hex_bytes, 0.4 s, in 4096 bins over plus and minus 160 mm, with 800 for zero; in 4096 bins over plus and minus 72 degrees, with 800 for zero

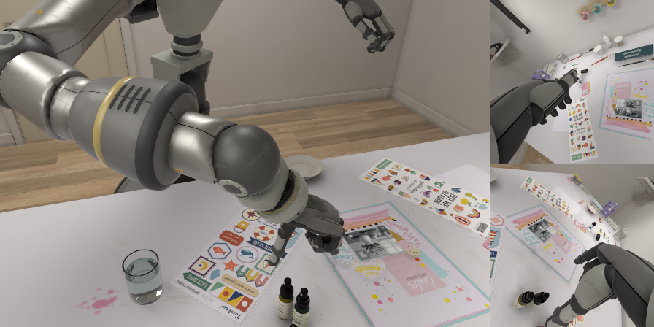R 87 375 362, 0 100 0, 94 0 33, 61, tips 13 -11 103, 13 89 104, 5 36 63, -9 34 56, -18 32 50. L 200 187 670, 0 100 0, -88 0 47, 0, tips 54 -80 67, 20 -68 88, 4 -71 93, -11 -66 89, -26 -58 77. Camera 1293, 0 54 84, 100 0 0

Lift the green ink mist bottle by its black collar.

7F280086A80080080054B80384580C8017B580A800800800800800800800800800800800800800800800FFF800800800800800800800800800800800800800800800
